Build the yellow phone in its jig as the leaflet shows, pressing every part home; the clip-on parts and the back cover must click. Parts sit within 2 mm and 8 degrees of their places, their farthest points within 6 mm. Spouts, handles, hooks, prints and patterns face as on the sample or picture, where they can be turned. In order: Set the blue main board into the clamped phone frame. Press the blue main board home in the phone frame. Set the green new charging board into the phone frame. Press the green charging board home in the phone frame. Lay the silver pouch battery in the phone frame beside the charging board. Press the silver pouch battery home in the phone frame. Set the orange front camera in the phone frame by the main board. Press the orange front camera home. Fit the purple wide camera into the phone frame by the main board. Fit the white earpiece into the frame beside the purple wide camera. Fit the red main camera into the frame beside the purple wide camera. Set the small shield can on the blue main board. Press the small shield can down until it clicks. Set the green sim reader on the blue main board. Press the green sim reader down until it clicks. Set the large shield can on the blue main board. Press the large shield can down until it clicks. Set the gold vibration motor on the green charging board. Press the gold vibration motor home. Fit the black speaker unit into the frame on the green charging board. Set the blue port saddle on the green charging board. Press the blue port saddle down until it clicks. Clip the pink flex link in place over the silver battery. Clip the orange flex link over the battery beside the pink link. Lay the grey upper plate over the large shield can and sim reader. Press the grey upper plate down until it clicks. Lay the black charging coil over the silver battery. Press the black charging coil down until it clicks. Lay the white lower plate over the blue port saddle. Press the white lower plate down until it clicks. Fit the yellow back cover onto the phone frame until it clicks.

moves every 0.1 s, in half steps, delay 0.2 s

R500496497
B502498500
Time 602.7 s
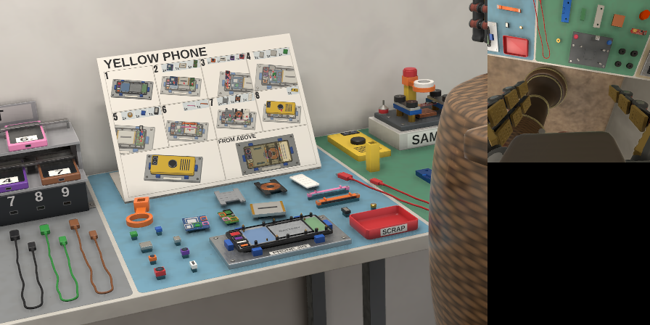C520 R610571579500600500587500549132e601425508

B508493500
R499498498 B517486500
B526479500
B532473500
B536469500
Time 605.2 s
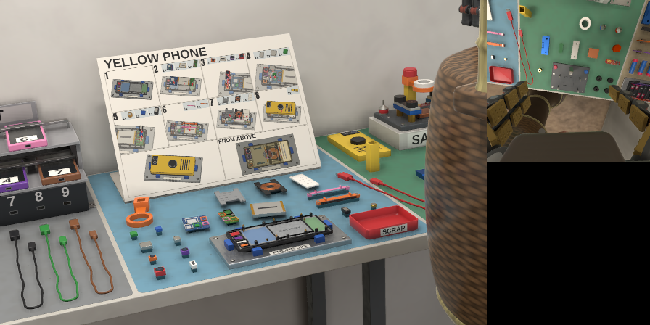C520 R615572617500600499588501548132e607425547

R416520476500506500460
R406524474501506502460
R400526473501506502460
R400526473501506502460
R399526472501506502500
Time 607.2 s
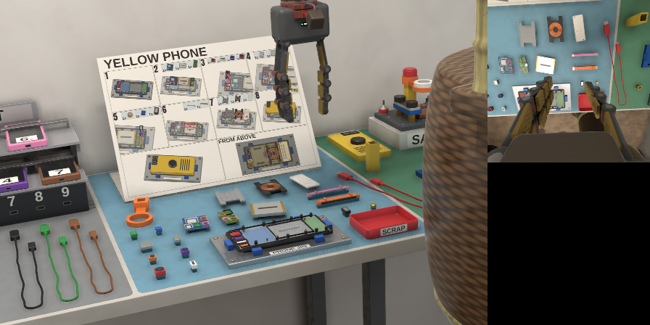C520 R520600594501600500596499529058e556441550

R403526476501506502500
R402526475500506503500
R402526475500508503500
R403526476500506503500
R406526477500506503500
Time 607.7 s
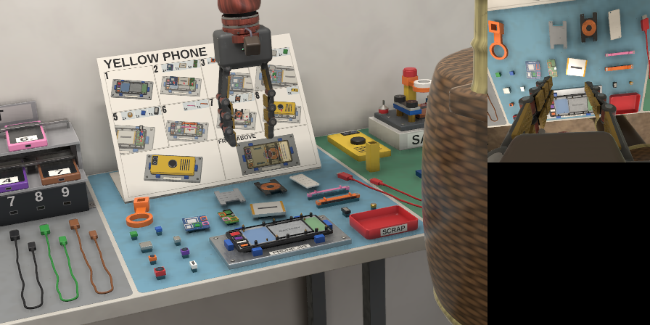C520 R492608587501600500597499523058e537453547

R418522479500506503500
R432516483
R451510488501502502500
R467510491501502502500
R483518496
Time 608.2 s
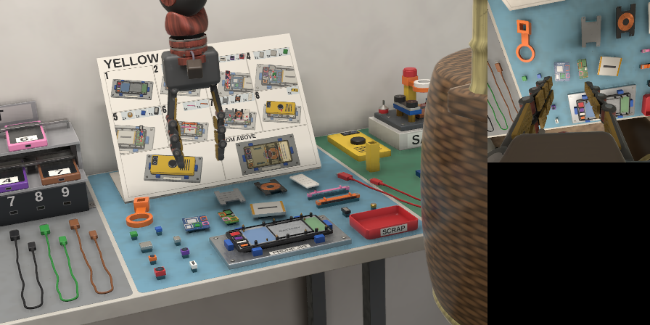C520 R473614583501600500598499519058e526462544

R495532497
R502550499498500501500
R502562499
R503570500
R504568499
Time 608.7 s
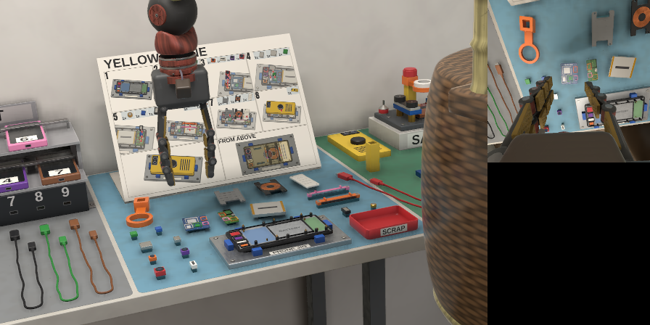C520 R470624582501600500598499518058e522471546

R504554499
R503536497
R502516499
hold
hold
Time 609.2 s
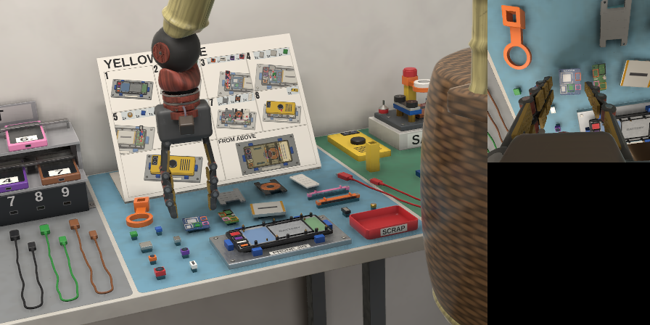C520 R470636582501600500598499518058e519480548

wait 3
R504496499
R504492499
R506492498
hold
R504496499
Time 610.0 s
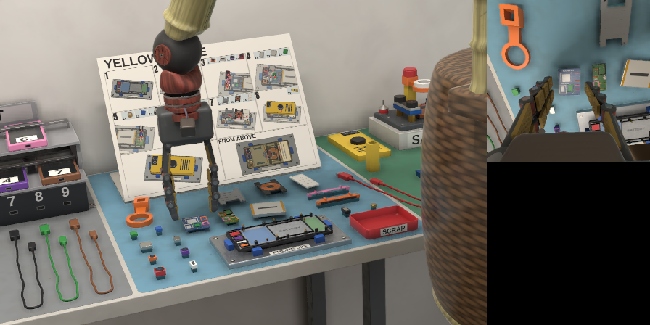C520 R470636582500600500598500518058e519480548

hold
hold
R503504500
R504510502
R504518502
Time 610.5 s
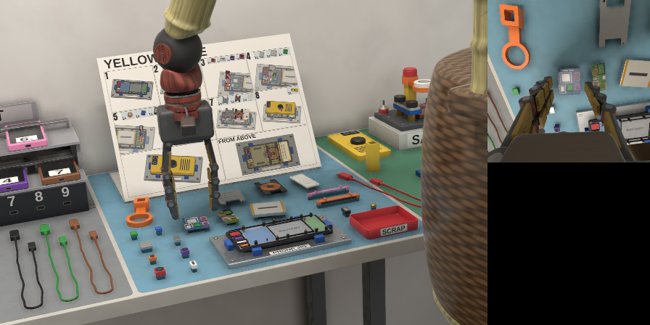C520 R470636582500600500598500518058e519480548

R501518502
R502518499
R502512499
hold
hold
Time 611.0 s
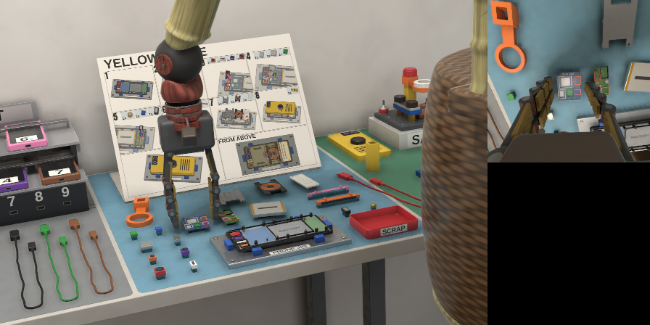C520 R470641583501600500598499518058e518485549

hold
hold
R503498500501500502483
hold
hold
hold
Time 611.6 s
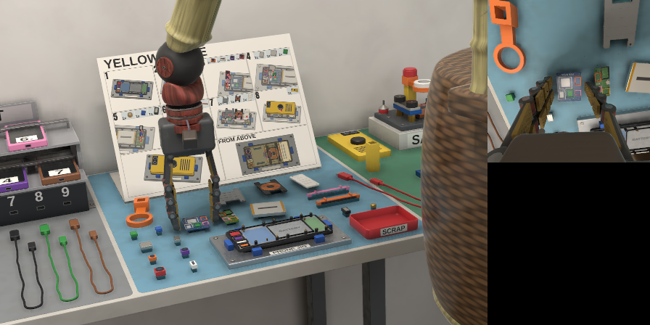C520 R470642583500600500598500518058e518485549

hold
hold
hold
hold
R504496499498500501497
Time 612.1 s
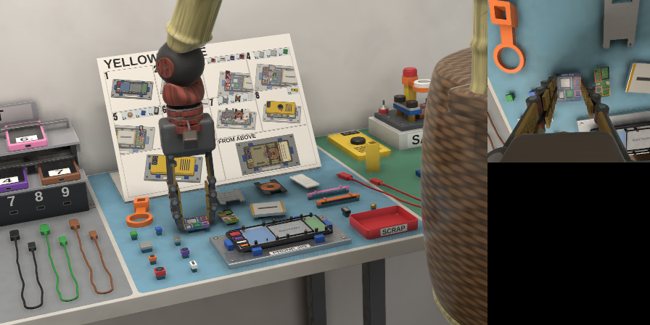C520 R470642583500600501598500518044e518485549

R504496499498500501497
R504496499500500500497
R502496499
hold
hold
hold
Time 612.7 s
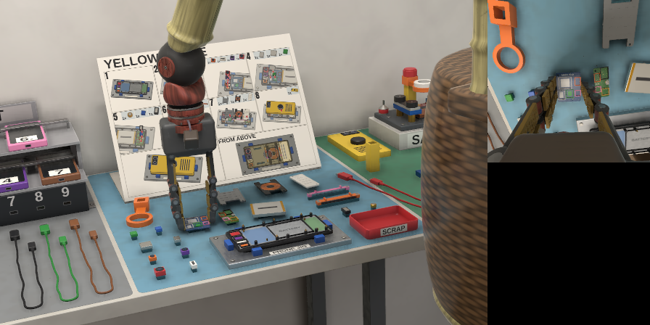C520 R471642583500600500598500518044e518485549

hold
R503484500
R504470499
R503452497
R506446495
R512452490
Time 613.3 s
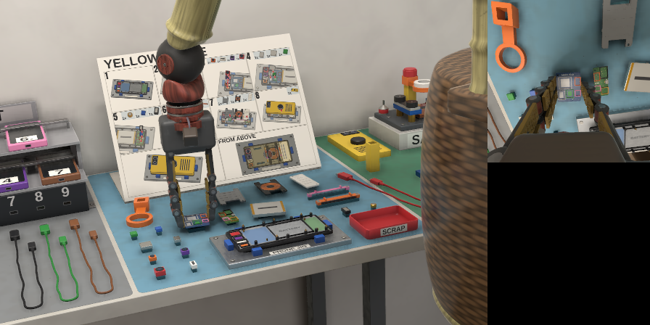C520 R471639583500600500598500518044e519481548

R523468481500498500500
R536482468500496500500
R548490458500494500500
R561496445500492500500
R568496438500490500500
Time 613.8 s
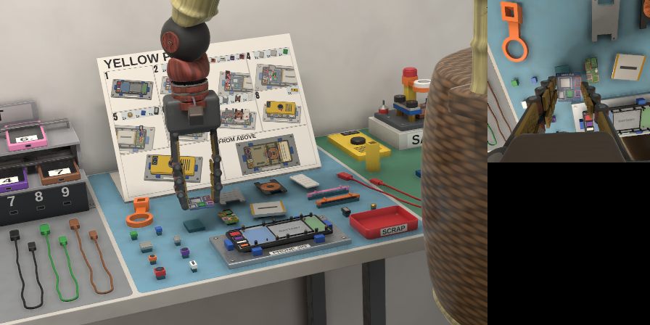C520 R475631578499600501598500520044e522472545

R572496436499490498500
R570496440499492498500
R562498446500494500500
R551500455500494500500
R536506468
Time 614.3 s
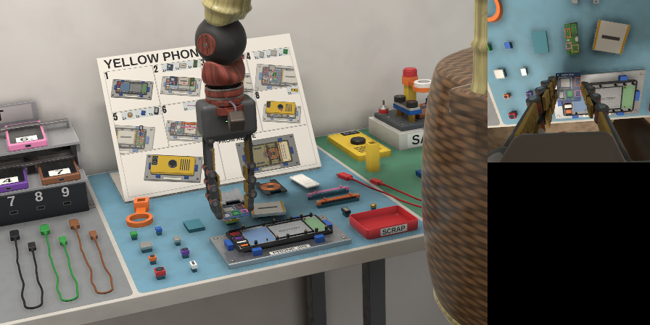C520 R492631563500600501596500527044e527464540

R523512478
R514518489499498498500
R508518494
R503510500
hold
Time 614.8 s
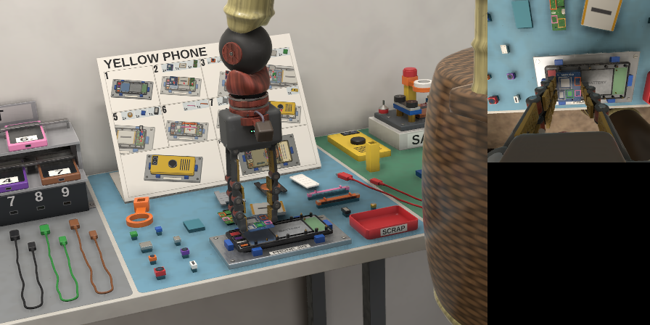C520 R499633557500600501596500530044e527465539

R503496500501500502500
hold
hold
hold
R502500499
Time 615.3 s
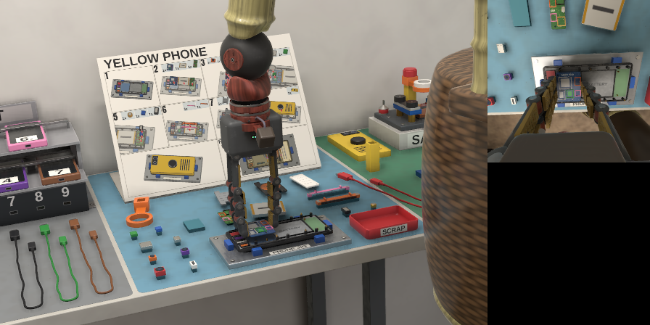C520 R499635557500600501595500530044e526466539

R503502497499502498500
R503504497
R504504499
R503504500
R503502500
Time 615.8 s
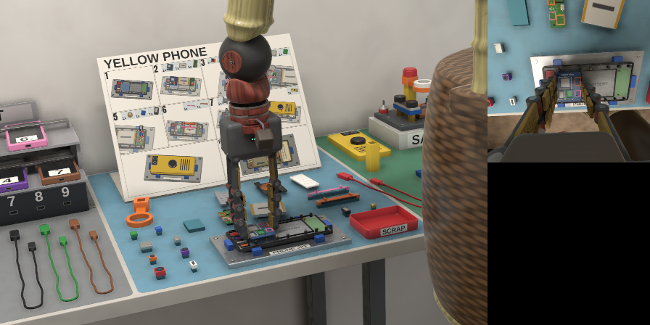C520 R499636557501600500596499529044e526467539

R503504497
R502508499
hold
hold
R503502497
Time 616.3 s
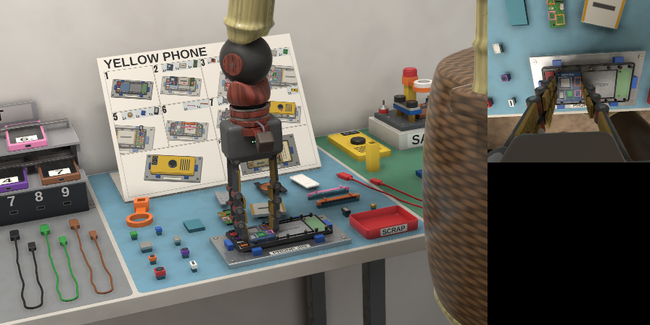C520 R499637557500600500596499529044e525468539

R503498497
hold
hold
R503498497500498500505
hold
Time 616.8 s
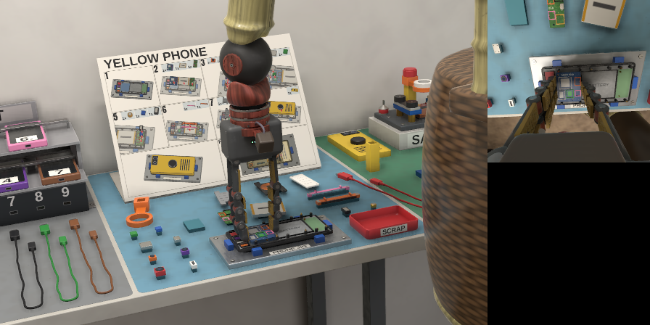C520 R499637557500600500596500529044e525468539

hold
hold
hold
R503498500
hold
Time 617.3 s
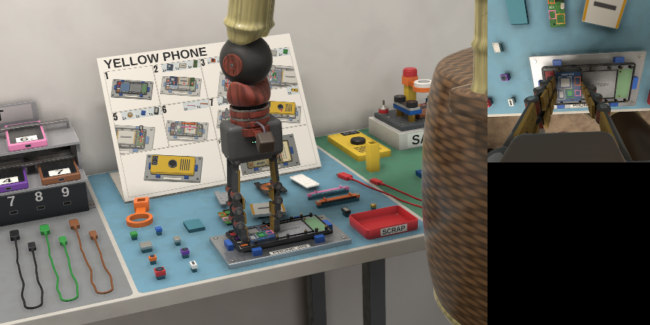C520 R499637557500600500595500530049e525468539

hold
R503490500
R503484500
R513482503
R526486507
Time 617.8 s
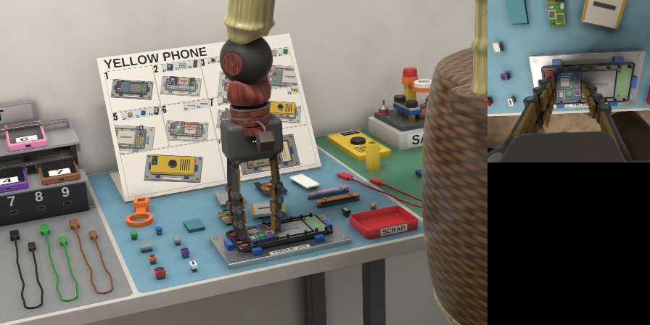C520 R499636557500600500595500530049e526467539

R536494509
R537498511
R529502507
R518506503
R507512499
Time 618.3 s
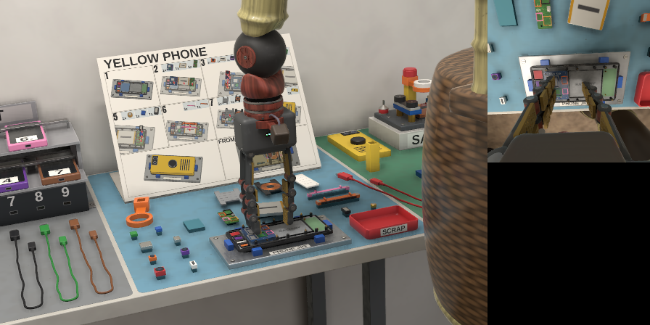C520 R506635559500600500595500530049e529466542

R504516499
R504516499
R504516499
R506514501
hold
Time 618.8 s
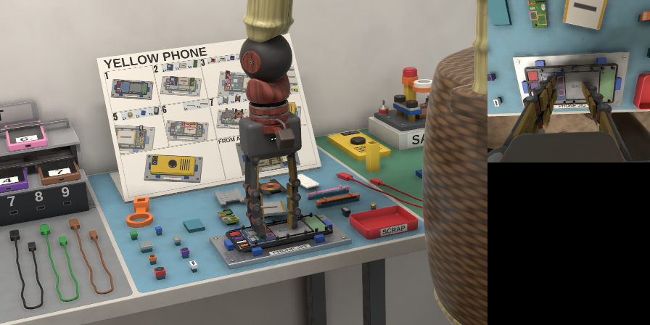C520 R506637559499600500595501530049e529468543

R507506499
R504498499
hold
R504498499
hold
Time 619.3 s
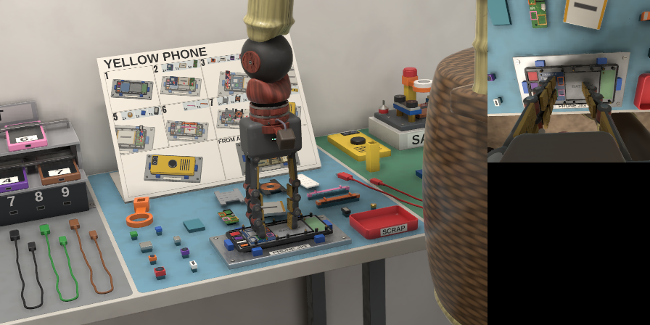C520 R506637559500600500595500530049e529468543

hold
hold
R503488497500502500490
R502478499
R500466503
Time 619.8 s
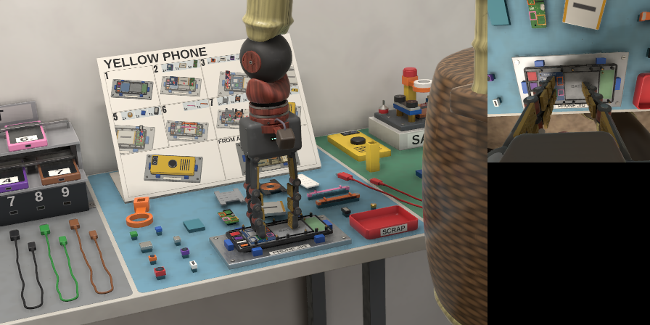C520 R506637559500600500595500530049e529468543

R496462508
R488472520
R477486535
R462496552
R451496566
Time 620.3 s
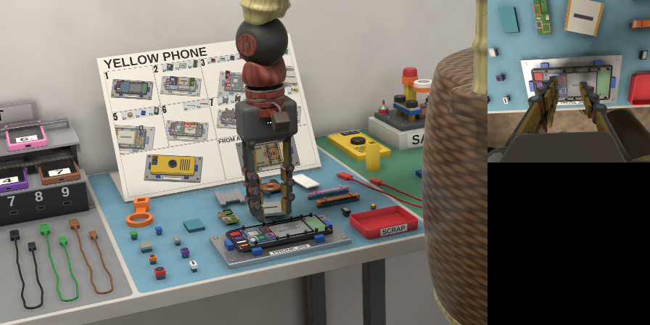C520 R504631563500600500596500530039e531463543

R445496574
R443496578
R449496570
R459500557
R471508540
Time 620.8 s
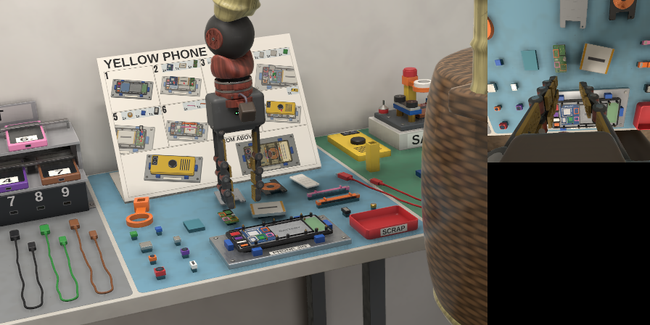C520 R491631579500600499596500529039e529468548

R482518525
R493524511
R500522503
R503512500
hold
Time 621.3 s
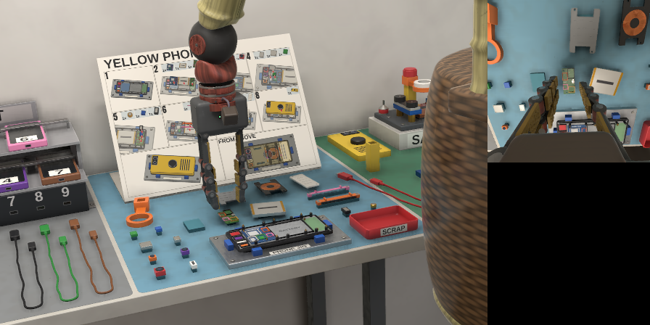C520 R485636587500600499596500529039e526476553

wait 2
R502496499
R502500499
R502506499500498500500
R502512499
R502516499
